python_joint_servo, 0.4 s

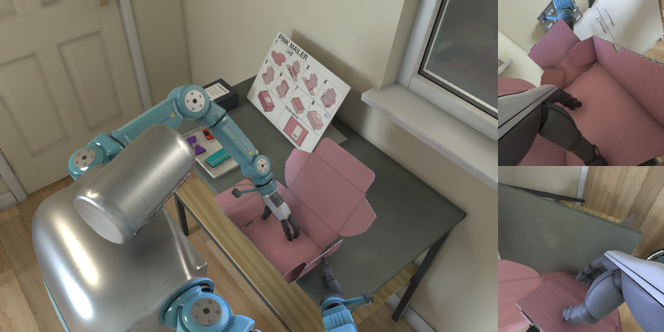R joints 86 68 -121 112 45 3 -173, 478 -192 79, 46 89 5, 21 -5 -98, 50, tips 15 14 125, 21 79 126, 4 80 125. L joints 109 12 -145 86 6 13 88, 492 30 14, 2 -2 -100, -16 99 -2, 96, tips 15 10 123, 21 -103 125, 3 -110 124. Torso joints 285. Base. Camera -59 -551 1173, 41 54 -74, 80 -61 0
right.servo_j([1.506, 1.183, -2.104, 1.951, 0.787, 0.050, -3.021])
right.gripper.move(0.050)
right.move_thumb(0.015, 0.014, 0.125)
right.move_index(0.021, 0.079, 0.126)
right.move_middle(0.004, 0.080, 0.125)
left.servo_j([1.894, 0.202, -2.526, 1.498, 0.103, 0.229, 1.538])
left.gripper.move(0.096)
left.move_thumb(0.015, 0.010, 0.123)
left.move_index(0.021, -0.103, 0.125)
left.move_middle(0.003, -0.110, 0.124)
torso.move(0.285)
base.move(0.000, 0.000, 0.000)

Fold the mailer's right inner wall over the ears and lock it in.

right.servo_j([1.444, 1.146, -2.032, 1.879, 0.605, 0.088, -2.961])
right.gripper.move(0.090)
right.move_thumb(0.016, -0.012, 0.123)
right.move_index(0.021, 0.099, 0.126)
right.move_middle(0.004, 0.099, 0.126)
left.servo_j([1.870, 0.200, -2.532, 1.480, 0.098, 0.236, 1.531])
left.move_thumb(0.015, 0.009, 0.125)
left.move_middle(0.004, -0.104, 0.125)
